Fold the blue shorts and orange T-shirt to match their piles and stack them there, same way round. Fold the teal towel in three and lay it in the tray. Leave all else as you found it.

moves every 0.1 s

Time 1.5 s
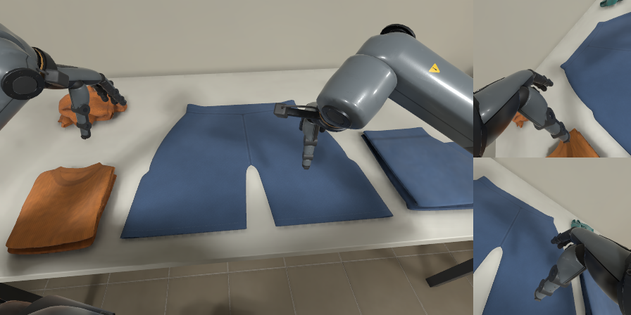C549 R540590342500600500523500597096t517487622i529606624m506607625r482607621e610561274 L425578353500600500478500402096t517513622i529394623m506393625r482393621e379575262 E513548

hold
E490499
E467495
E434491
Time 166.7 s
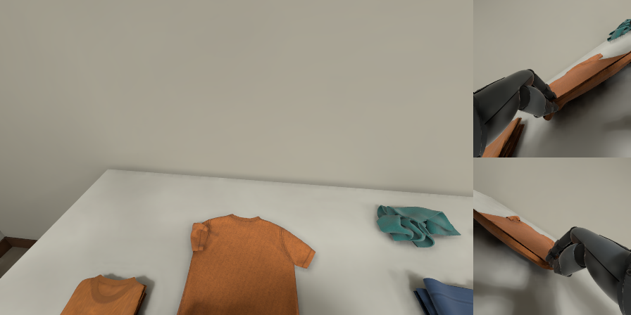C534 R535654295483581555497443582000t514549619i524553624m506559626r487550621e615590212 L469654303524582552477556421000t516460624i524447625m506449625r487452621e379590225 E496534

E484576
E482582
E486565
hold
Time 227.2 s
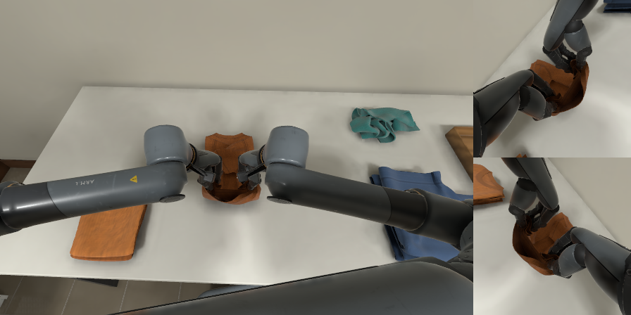C557 R509636322500596472460525588000t515543621i524556624m506558624r487552620e602593278 L483636323499596472455475414000t516455621i524443624m506442624r487448621e390576273 E491556

R499496520496500501500 L499496519496500500500
R500496520496500500500 L499497520496500500500
R500498519497500500500 L499498519497500500500
R500499518497501500500t506526486 L500498518497500500500
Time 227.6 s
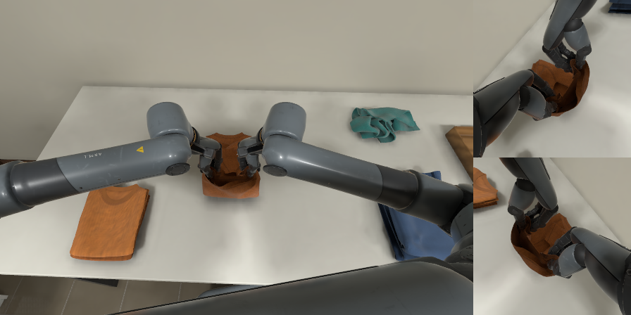C557 R508634331499594467460530587000t515543621i524556624m506558624r487552620e599592284 L483634331499594467455470416000t516455621i524443624m506442624r487448621e394574278 E491556

R500499517497500500500 L500499517497500500500
R499499516497500500500 L500499515498500500500
R499500510 L499499509499500500500
hold
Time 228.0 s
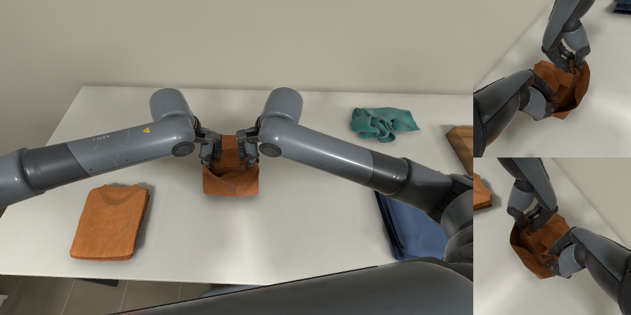C557 R508634337499593462461534585000t515543621i524556624m506558624r487552620e596591288 L483634337499593463455467417000t516455621i524443624m506442624r487448621e396573282 E491556

hold
hold
hold
hold
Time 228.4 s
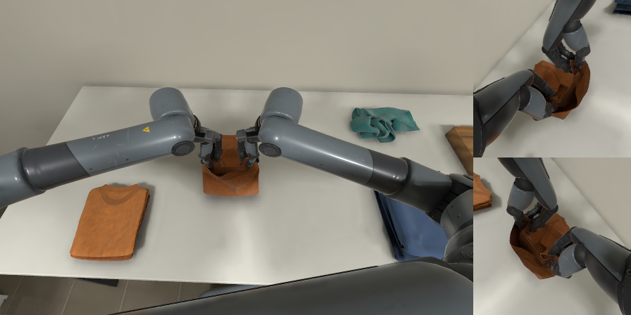C557 R508634338499593463461534586000t515543621i524556624m506558624r487552620e597591288 L482634337499593463455467417000t516455621i524443624m506442624r487448621e396573282 E491556

hold
hold
hold
L500500499499500500500
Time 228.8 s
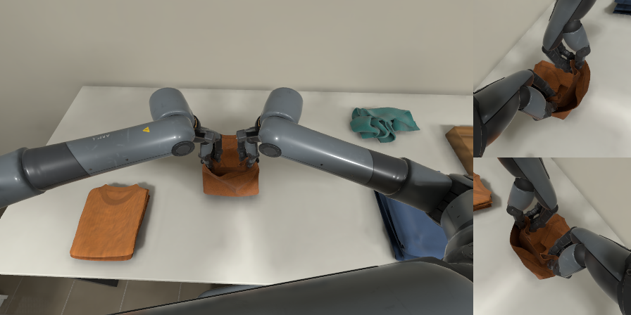C557 R508634337499593463461534586000t515543621i524556624m506558624r487552620e597591288 L482634337499593463455467417000t516455621i524443624m506442624r487448621e396573282 E491556

hold
hold
hold
L500500500
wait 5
R500499500
L500499500
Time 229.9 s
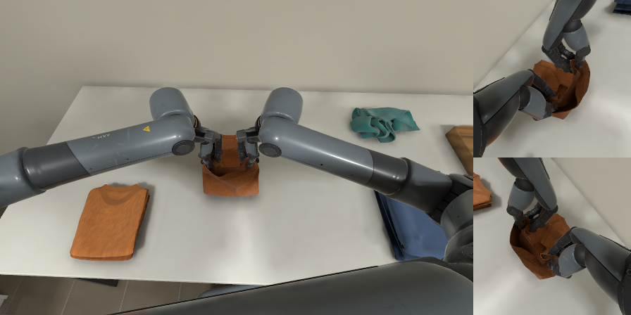C557 R508634337499593463461534585000t515543621i524556624m506558624r487552620e597591288 L482634337499593463455466417000t516455621i524443624m506442624r487448621e397573282 E491556

Re501503502 Le499501501
Re501506503 Le498504502
R500499500e501509503 Le498507501
Re500511504 Le498508502
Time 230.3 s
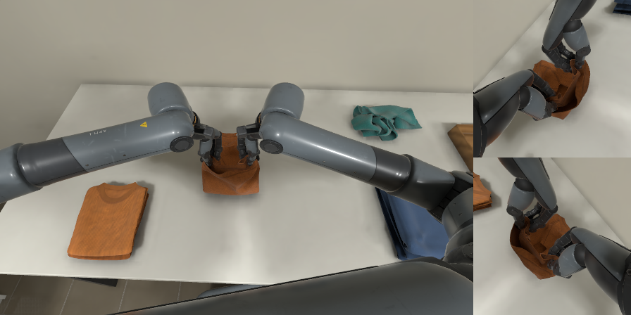C557 R508630337499593463461534586000t515543621i524556624m506558624r487552620e597590289 L482631337499593463455466417000t516455621i524443624m506442624r487448621e396571282 E491556

Re500512505 Le498509502
Re500513505 Le498510502
Re500514505 Le498511502
R500499500e500514506 Le498511502
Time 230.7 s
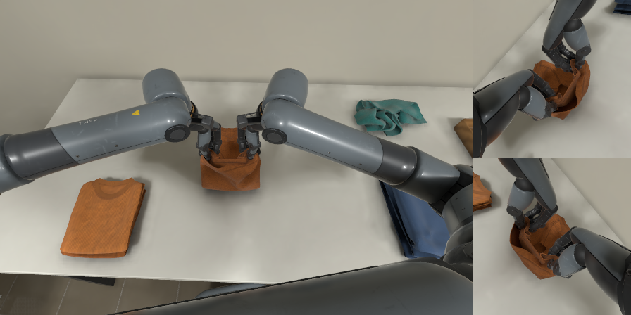C557 R508624337499593463461534586000t515543621i524556624m506558624r487552620e597589291 L482624337499593463455466417000t516455621i524443624m506442624r487448621e395569283 E491556

Re500514506 Le499511503
Re499514506 Le499511502
Re499513506 Le499510502
R500500500e499511505 Le499509502
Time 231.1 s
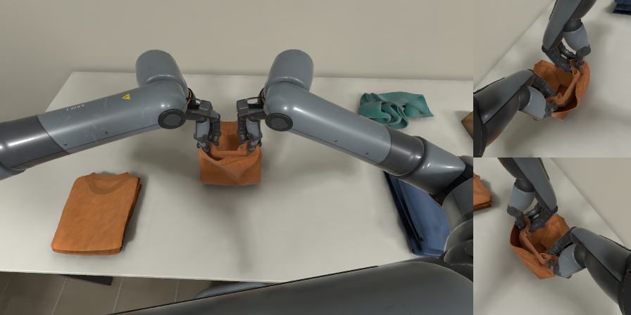C557 R508614337499593463461534586000t515543621i524556624m506558624r487552620e597585294 L482614337499593463455466417000t516455621i524443624m506442624r487448621e394564284 E491556

Re499509504 L500500500e500508502
Re499507503 L500501500e500506501
Le500504501
R500501499
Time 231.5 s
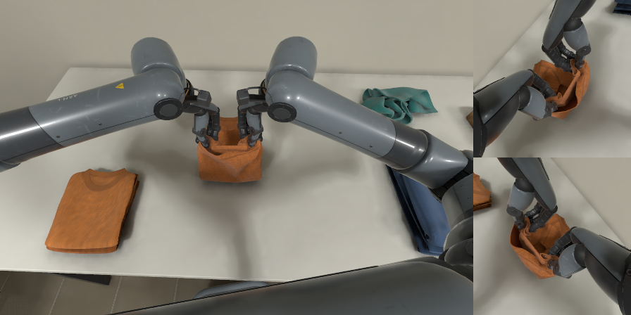C557 R508609337499593463461534586000t515543621i524556624m506558624r487552620e596584295 L482609337499593463455466417000t516455621i524443624m506442624r487448621e394562285 E491556

hold
hold
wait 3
R500500500
hold
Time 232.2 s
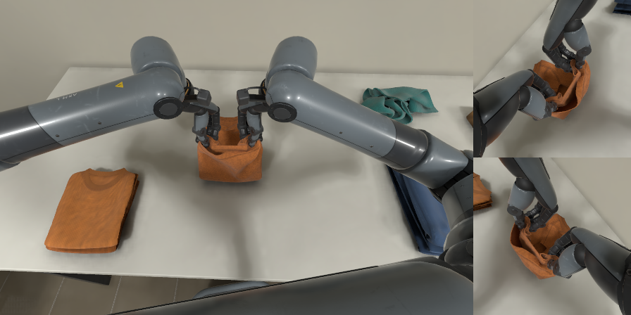C557 R508609337499593463461534586000t515543621i524556624m506558624r487552620e596584295 L482609337499593462455466417000t516455621i524443624m506442624r487448621e394562285 E491556

R500500503499500500500 L500500503
R500501510 L500501509
R499502517498500500500 L499502515498501500500
R499503519 L499504518
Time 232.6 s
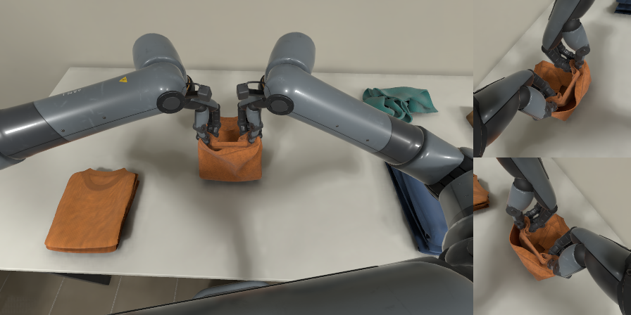C556 R508610341499592461461535585000t515543621i524556624m506558624r487552620e595584297 L482610341499592461455465418000t516455621i524443624m506442624r487448621e396562287 E491556

R499504520498500500500 L499504519498500500500
R499505520498500500500 L499504519498500501500
R500505520498500500500 L500504520498500500500
R500505521498500500500 L500506520498500500500
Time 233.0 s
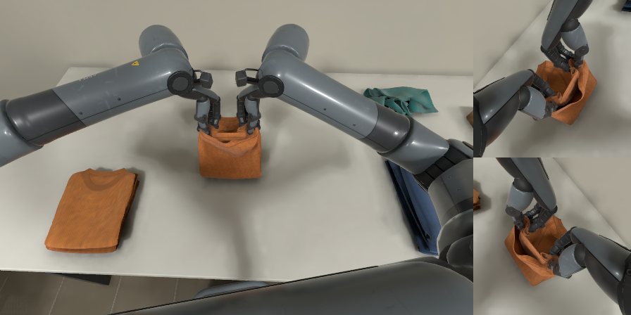C557 R508612350499591458461538584000t515543621i524556624m506558624r487552620e591583301 L482612349498591458455462419000t516455621i524443624m506442624r487448621e401563291 E491556

R499506522498500500500 L499506521498500500500
R499508522498500500500 L499507521498500500500
R499509521498500500500 L499509521
R499509521 L499510521499500500500
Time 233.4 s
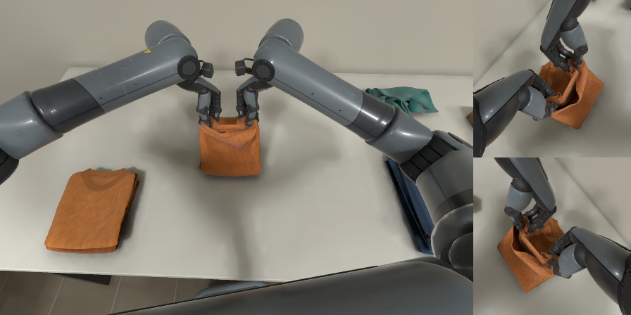C557 R508614359499589455461541582000t515543621i524556624m506558624r487552620e586582304 L482614357498589455455459421000t516455621i524443624m506442624r487448621e408563295 E491556

R499511521499500501500 L499511521498500500500
R500512521498500500500 L499512520
R500512520498500500500 L500513520499500500500
R499512519 L500512519499500500500
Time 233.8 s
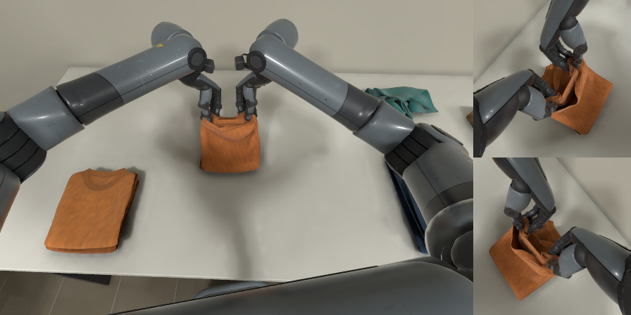C557 R507620369499588452460544581000t515543621i524556624m506558624r487552620e580581308 L481620367498588452455457422000t516455621i524443624m506442624r487448621e416564298 E491556

R499513518499500500500 L499512517499500500500
R499512517 L499513516
R500512516 L500513515500500500500
R500513514500500500500 L500513514
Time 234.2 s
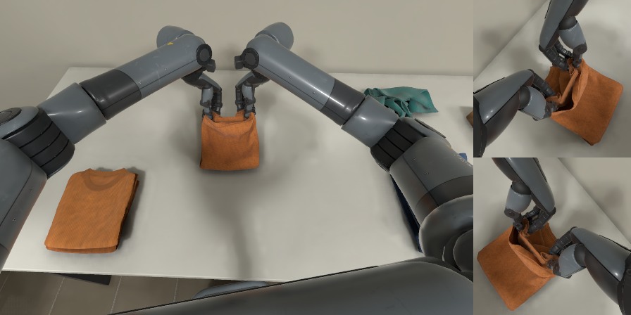C557 R507625376499587450460545580000t515543621i524556624m506558624r487552620e574581311 L481625374498587451455456423000t516455621i524443624m506442624r487448621e425565302 E491556

R500513513 L500513513500500500500
R499512512500500500500 L500513512
R499510510 L500510510500500500500
hold
